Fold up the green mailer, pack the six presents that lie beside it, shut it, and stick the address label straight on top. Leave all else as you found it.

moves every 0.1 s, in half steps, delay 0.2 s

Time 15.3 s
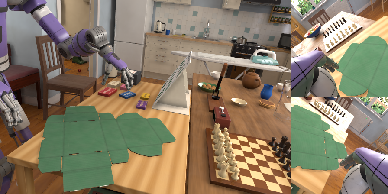C521 R403576386500600500597500476096t515488623i521606624m504606625r487607622e325489356 L476572468500600500403500524096t515512623i521394624m504394625r487393622e407549529

hold
R498508501e491518501 L498510501e495512493
R497528502501500502500e499528498 L497532500501500502500e488538484
R497546502502500503500e514532495 L496552501501500504500e487564478
R500552500e521530495 L497554500e488572476
R503548500e518532495 L501546502e488570476
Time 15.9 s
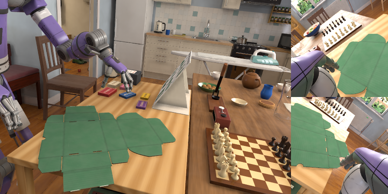C521 R402581387499600501597501477096t515488623i521606624m504606625r487607622e324492356 L476577468499600500403499524096t515512623i521394624m504394625r487393622e406552527

R503540500499500498500e515528497 L503534498500500497500e490564475
R503526498498500497500e515514497 L503522498499500496500e495556476
R503510498e509504499 L504506499e497538478
L503494500e498514484
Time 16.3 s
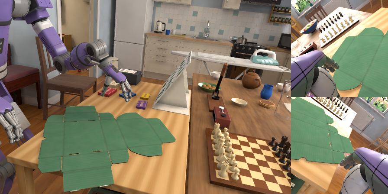C521 R402590387499600501597501477096t515488623i521606624m504606625r487607622e328499356 L476587468499600500403499524096t515512623i521394624m504394625r487393622e404567522

hold
R500502500
hold
hold
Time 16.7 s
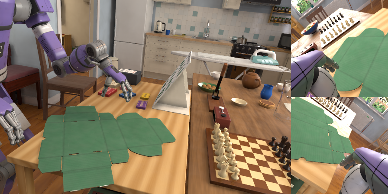C521 R403591386500600500597500477096t515488623i521606624m504606625r487607622e329499355 L476586468500600500403500524096t515512623i521394624m504394625r487393622e403572519

B500499501
B500496503
B499493505
B499489508
B499486510
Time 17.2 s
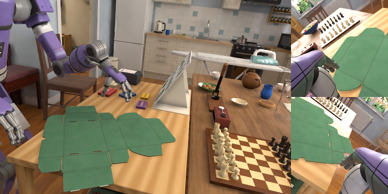C521 R403591386500600500597500477096t515488623i521606624m504606625r487607622e329499355 L476587468500600500403500523096t515512623i521394624m504394625r487393622e403572518

B499483513
B499481515
B499478517
B499475519
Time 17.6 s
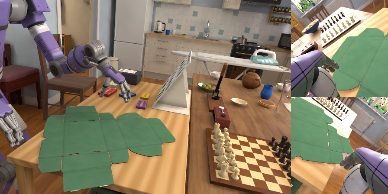C521 R404591383500600500598500480096t515488623i521606624m504606625r487607622e331499349 L475587467500600500402500521096t515512623i521394624m504394625r487393622e400572515

B498472521
B498469523
B498468524
B499466526
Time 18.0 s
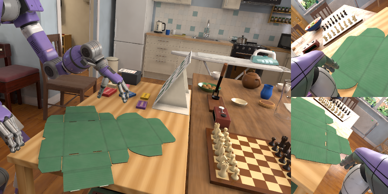C521 R407591377500600500599500485096t515488623i521606624m504606625r487607622e336499339 L473587464500600500401500515096t515512623i521394624m504394625r487393622e395572508

B499464527
L502500499 B498463528
B498461529
B498461529
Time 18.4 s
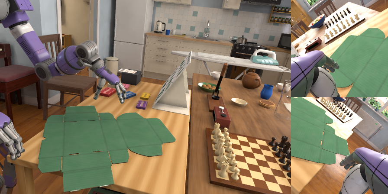C521 R411591368500600500600500493096t515488623i521606624m504606625r487607622e343499326 L470587461500600500400500508096t515512623i521394624m504394625r487393622e389572499

B498460530
B498460531
B498460531
B498460530
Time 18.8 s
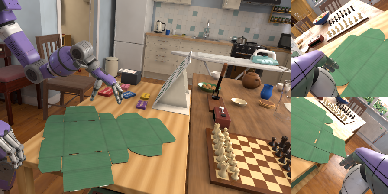C521 R416591359500600500600500501096t515488623i521606624m504606625r487607622e352499311 L467587456500600500400500499096t515512623i521394624m504394625r487393622e383572487

B499461529
B499461529
B498462529
B498463528
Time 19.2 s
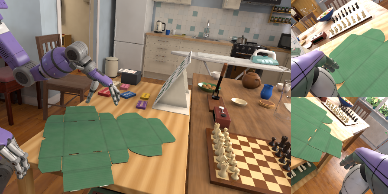C521 R422591350500600500599500510096t515488623i521606624m504606625r487607622e363499296 L464587452500600500401500490096t515512623i521394624m504394625r487393622e378572475

B498464527
B498466525
B498468524
B499471522
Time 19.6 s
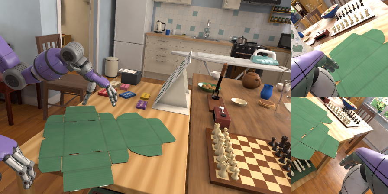C521 R429591343500600500598500519096t515488623i521606624m504606625r487607622e374499284 L462587447500600500402500482096t515512623i521394624m504394625r487393622e375572464

B499473521
B499475519
B499478517
B499482513
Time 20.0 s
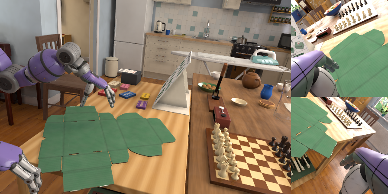C521 R435591337500600500597500525096t515488623i521606624m504606625r487607622e384499275 L461587444500600500403500475096t515512623i521394624m504394625r487393622e372572454

B499485511
B499488510
B499491508
B499494505
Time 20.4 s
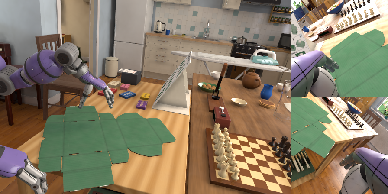C521 R439591333500600500596500529096t515488623i521606624m504606625r487607622e391499269 L460587441500600500404500471096t515512623i521394624m504394625r487393622e371572448

hold
hold
hold
E505498
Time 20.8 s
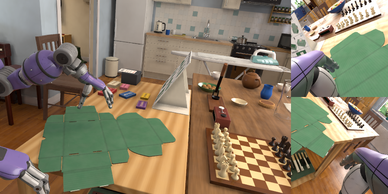C521 R440591332500600500595500531096t515488623i521606624m504606625r487607622e393499267 L460587440500600500405500469096t515512623i521394624m504394625r487393622e371572445

E526492
E558482
E591471
E614464
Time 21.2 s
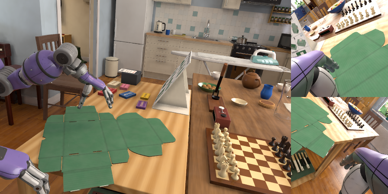C521 R440591332500600500595500531096t515488623i521606624m504606625r487607622e393499267 L460587440500600500405500469096t515512623i521394624m504394625r487393622e371572446

E621462
E609466
E581475
hold
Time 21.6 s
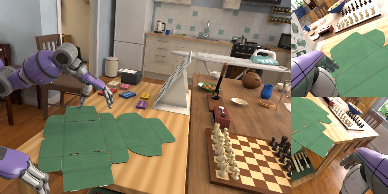C521 R440591333500600500595500531096t515488623i521606624m504606625r487607622e393499267 L460587440500600500405500469096t515512623i521394624m504394625r487393622e371572446

hold
hold
hold
hold
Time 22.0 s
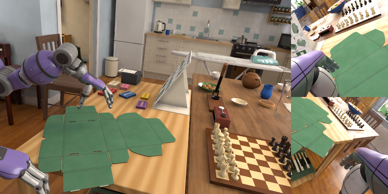C521 R440591332500600500595500531096t515488623i521606624m504606625r487607622e393499267 L460587440500600500405500469096t515512623i521394624m504394625r487393622e371572446

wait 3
Li498500500m500512501r500507501
Li496500500m500543488r500533498
Li495500500m501558464r502561474
Lm502541455r502553453
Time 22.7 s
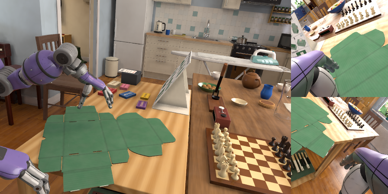C521 R440591332500600500595500531096t515488623i521606624m504606625r487607622e393499267 L460587440500600500405500469096t515512623i521394624m504397626r487395622e371572446

Li498500500m502517467r504527452
Lm501504487r501506475
Lm500502493
Lr500500495
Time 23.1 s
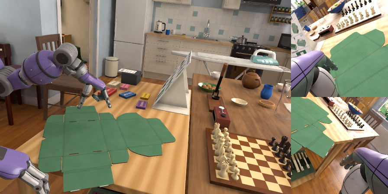C521 R440591332500600500595500531096t515488623i521606624m504606625r487607622e393499267 L460587440500600500405500469072t515512623i516396624m506455581r490459577e371572446

Rm500499500 Lm500500497
Ri498500500m500488501r500494501
Ri496500500m500457488r500467498
Ri495500500m502443464r502439474
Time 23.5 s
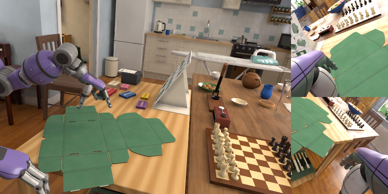C521 R440591332500600500595500531096t515488623i521606624m504606625r487607622e393499267 L460587440500600500405500469072t515512623i515394624m506457575r490460567e371572446

Rm502459455r502447453
Ri498500500m502483467r504473452
Rr501494475
Rm500498493
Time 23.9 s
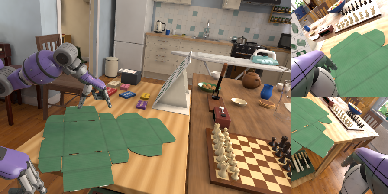C521 R440591332500600500595500531073t515488623i516604624m505548591r489546595e393499267 L460587440500600500405500469072t515512623i515394624m506456574r490460566e371572446

Rr500500495
R507492513500492500500t500505501i500495501 L502496507501504498500t500495501i500504501
R521474537500474500500t500510502i500490502 L505490519504510495500t500490502i500510502e500490538
R535470556500468500500t500512501i500488501 L507486526504514495500t500488501i500512501e499484556
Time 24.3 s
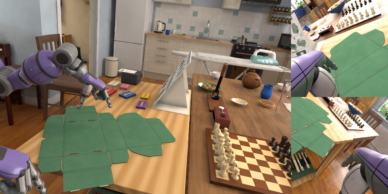C521 R440591332500600500595500531072t515488623i515606624m506544575r490540569e393499267 L460587440500600500405500469072t515512623i515394624m506456574r490460566e371572446

R537488560500480500500t500511499i500487494e483634502 L506488525505514497500t500489499i500513495e499484550
R536508557500490500500t500510494i500489491 L507488521504514495500t500490494i500511491e499488537
R535514561500494500500t500511488i501489484 L505492519502512497500t500489488i501511484
R540520575500494500500t501511484i500496492 L509504530502514497500t500489484i500506490
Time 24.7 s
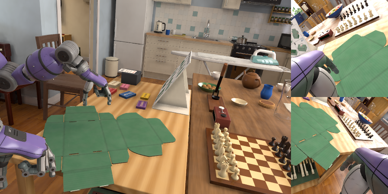C521 R446587342499600500589501546050t515501624i515590624m506543574r490540566e391514267 L461584445503600503403503478051t515499624i515410624m506456574r490460566e371569454

R551524597501492498500t500504491i500497493e539634592 L512516543507516495500t500496491i500503493
R553524606501488498500t500503495i500499498 L513524548505518494500t500497495i500501498
R548522607500486500500t499504500i500495499m500500499r500500499 L513526548505518494500t500496500i500505499m500500499r500500499
R547520609500482500500t500502498i500499499m501500500r501500500 L513526548505518494500t500498498i500501499m501500500r500499500
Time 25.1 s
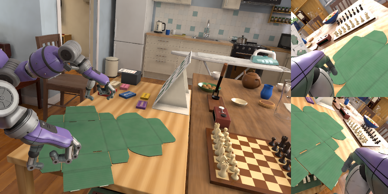C521 R455591359499600500586501551032t516514609i516580610m506543574r490540566e396545281 L463585451506600506401507488032t516486609i516421610m506456574r490460566e369568460

R546518613501478498500t500504499i500496499m500500499r500500499 L513528548507520495500t500496499i500504499m500500499
R545516607501478498500t501510498i502491497m500500497r500500497 L514526547507520495500t500500498i500499499m500500501r500500501
R548516607501478498500t500499499i500501499m500500501r500500501 L514526547506518492500
R551516607501480498500 L510534542506518492500
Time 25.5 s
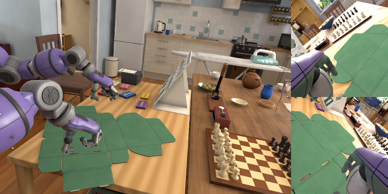C521 R465595382498600500579501562027t516517608i516576608m506543574r490540566e408557303 L466590462511599509401511503027t516483608i516424608m507456574r490459566e366566467

R552520605501480498500m500500502r500500502 L506542531505518494500t500501500
R549532595501480498500 L506546525505518494500
R544546583501482498500 L505544522505518494500
R529538554501488498500 L505530517
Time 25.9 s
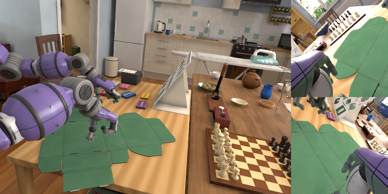C521 R475599405498600500568501574028t516517607i516577607m506543575r490540566e418558326 L469598471517598511403515517028t516483607i516423608m506456575r490460566e364564471

L502510507501504498500
hold
hold
hold
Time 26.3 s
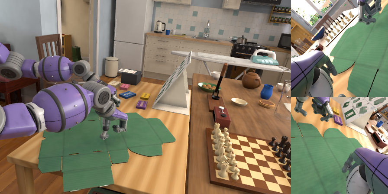C521 R481605418498600499560501580028t516517607i516577607m506543575r490540566e422556340 L470604474520597512405517526029t516483607i516423608m506456575r490460566e364564472

hold
R503502500
hold
hold
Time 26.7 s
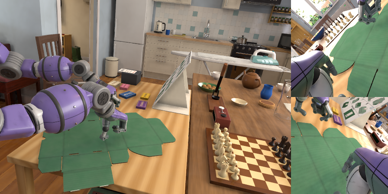C521 R481605417499600500561501580028t516517607i516577607m506543575r490540566e421556339 L470604474520597512405517526029t516483607i516423608m506456575r490460566e364564472

hold
R500518503 L500518503
R500532503 L501534506
R500534503 L502534504
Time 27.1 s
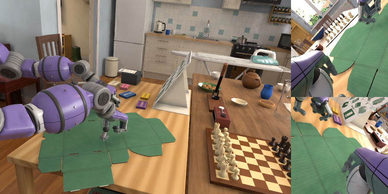C521 R482606417499600500561500580028t516517607i516577607m506543575r490540566e421556340 L470604474521597512405517526029t516483607i516423608m506456575r490460566e364564472

R502524501 L502520501
R500516500 L501510498
R498516499
Ri500500501
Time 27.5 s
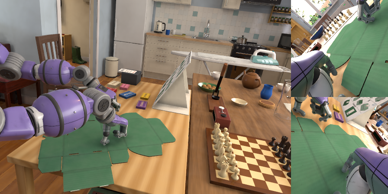C521 R482610418499600500561500580028t516517607i516577607m506543575r490540566e421557342 L470610475521597512405517526029t516483607i516423608m506456575r490460566e364564471

hold
Rt501500500 L501504498
L503504492t501501500
L507504485t502501500
R499516502 L507504485
R498516503i500501501 L504504488
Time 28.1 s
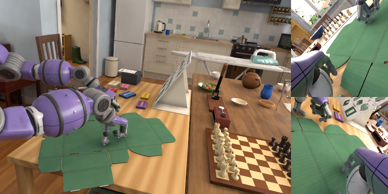C521 R482610418499600500561500580028t516517607i516577607m506543575r490540566e421557342 L470610474520597512405517526029t515483607i516423608m506456575r490460566e364564471

R496516505 L502504494
L502504497
hold
Lt503500500
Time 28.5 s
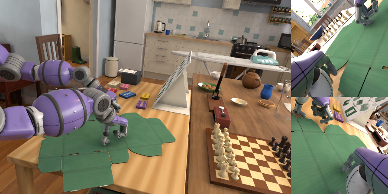C521 R482610418499600500561500579028t515517607i516576607m506543575r490540566e421557342 L471610472520597513405517526029t515484607i516423608m506456575r490460566e365565470

hold
Rt502499501i499502502 L502494497
L502482494
R497516500 L506464489500498503500
Rt503500500 L508454481502498507500
Ri500503501 L516450464503498510500t504499499
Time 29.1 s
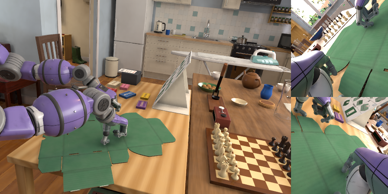C521 R482610418500600500561500579028t515516607i516576607m506543575r490540566e421557342 L471607471520597513405516526030t515484607i516423608m506456575r490460566e365565470

L520452449501498511500
Ri499504501 L523464436494498508500
Ri499504502 L523482429489498501500t505499499
L523504429483498489500t506499499
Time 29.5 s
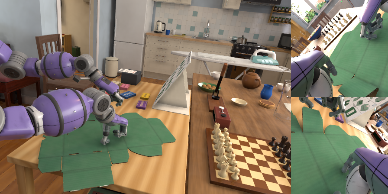C521 R482610418500600500561500580028t516517607i516577607m506543575r490540566e421557342 L473596465514598514404510525029t514484607i516423608m506456575r490460566e370562469

L521524438481498479500
L518542445482498484500
L519546451486498489500t499502500
Rt503498500 L515544458489500494500t498502500
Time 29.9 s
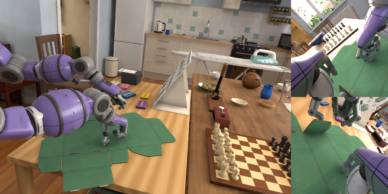C521 R482610418500600501560500580028t516517607i516577607m506543575r490540566e420557342 L478597450521598503405520523027t520482606i516423608m506456575r490460566e372564463

Ri499504502 L511544470492500497500t498502500e500506487
L507530485494500498500t498502500
L503508500
Ri499505502 L497472510t498501500
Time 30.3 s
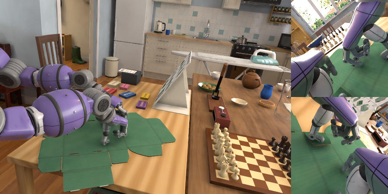C521 R482610418500600501560500580028t516517607i516577607m506543575r490540566e421557342 L480605442525597496405525521029t518483607i516423608m506456575r490460566e372567457

R490514497 L488444521
R459498488 L461440530504500501500
R422484476 L429456535509500502500
R398482465t499500500i500500501 L400486526509502502500t500499500
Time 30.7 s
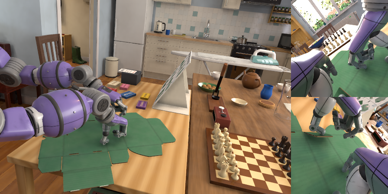C521 R481610418500600501561500580030t518516607i516580608m506543575r490540566e420557341 L478598445525597495406526520030t516484607i516423608m506456575r490460566e371567460

R387488462t498501500i501497499e457526420 L386510514508502503500
R385492462t498501500i501496499 L385524519509500505500
R385490462i500497499 L386526527509500505500
R387494462t499500500i500498499 L387524533509502505500
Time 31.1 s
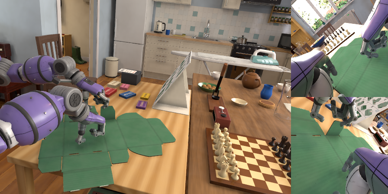C521 R459607411500600500561500579030t517516607i516580609m506543575r490540566e413564327 L457596450524597502405523523029t516483607i516423608m506456575r490460566e355571468

R398500465 L388522531510502503500
R432502476 L388528528512502504500
L400534523509502505500
L440526514505500504500
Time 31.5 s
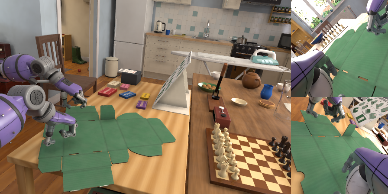C521 R437606403500600500561500580029t516516607i516577608m506543575r490540566e402568313 L433600457522597509405520525029t516483607i516423608m506456575r490460566e331570475

hold
R500502500 L500502500502500501500
hold
hold
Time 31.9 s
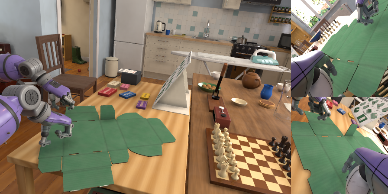C521 R436606403499600500561500579029t516516607i516577607m506543575r490540566e400568312 L423604459521597512405517526029t516483607i516423607m506456575r490460566e318566477

hold
hold
R498500499
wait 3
R497516500 L494520498490504487500
R497530500 L489536494483508474500
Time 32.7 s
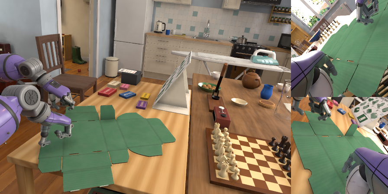C521 R436606403499600500561501580029t516516607i516577607m506543575r490540566e400568312 L423605459520597513405517526029t516483607i516423608m506456575r490460566e318567477

R497530500 L489538491482508471500
R500520500 L496524489484506475500
R500514500 L502514481490504484500
L509502476497502495500
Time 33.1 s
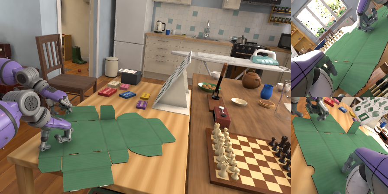C521 R435610403499600500561500580028t516516607i516577607m506543575r490540566e399569312 L422610457537593501411535528029t516483607i516423608m506456575r490460566e311565477

L510488477501500508500
Ri500501501 L510472485502498517500
L508456486501498518500
L508448483501498518500t501500500
